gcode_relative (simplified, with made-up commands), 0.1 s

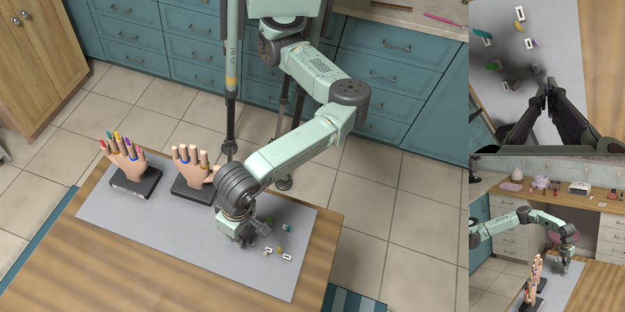R 788 -169 62, 1 0 -100, 78 -62 1, 2. Camera 1144 -201 919, -57 4 -82, 6 100 1

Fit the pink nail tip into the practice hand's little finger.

G91 G1 X-4.9 Y-5.3 Z13.2 A0.0 B-2.4 C-7.4 S0.0
